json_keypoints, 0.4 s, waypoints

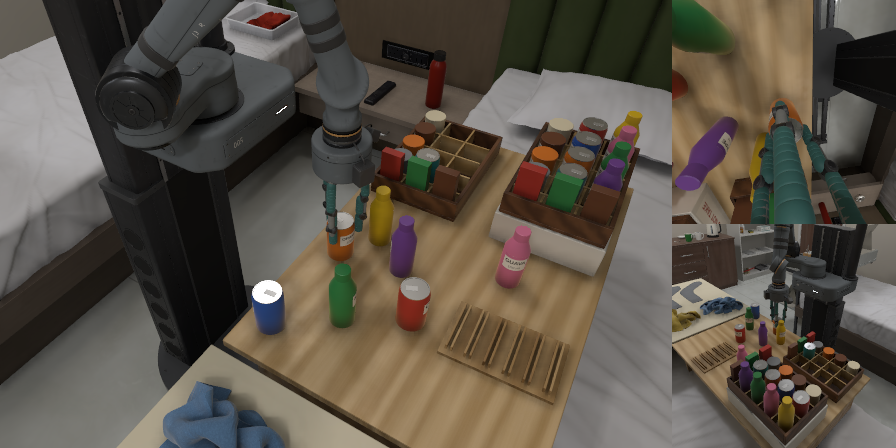R 347 20 874, 0 0 -100, -80 -60 0, 51. Base. Camera 719 -603 1562, -38 62 -69, 85 53 0
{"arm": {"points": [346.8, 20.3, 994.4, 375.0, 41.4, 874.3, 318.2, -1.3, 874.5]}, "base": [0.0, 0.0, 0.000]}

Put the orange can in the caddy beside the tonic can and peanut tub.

{"arm": {"points": [346.8, 21.5, 1035.6, 371.0, 40.3, 915.6, 322.2, 2.2, 915.7]}, "base": [0.0, -0.1, 0.000]}
